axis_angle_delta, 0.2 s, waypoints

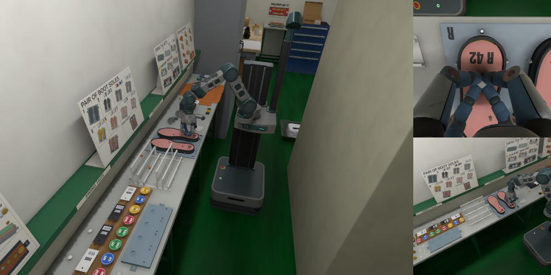R 390 -390 897, 0 -1 -100, 71 -70 1, 9, tips 0 -14 156, 14 0 156, 0 14 156, -14 0 156. Base. Camera 1790 -31 1855, -82 -14 -56, -20 98 5

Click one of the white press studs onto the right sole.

position: 0.0 0.0 -1.7; rotation: 0.82 0.57 -0.08 0.6; gripper: 0.0; thumb: 0.0 1.6 -0.9; index: -2.5 0.0 -1.7; middle: 0.0 -2.7 -1.7; ring: 2.6 0.0 -1.7
base: 0.0 0.0 0.0
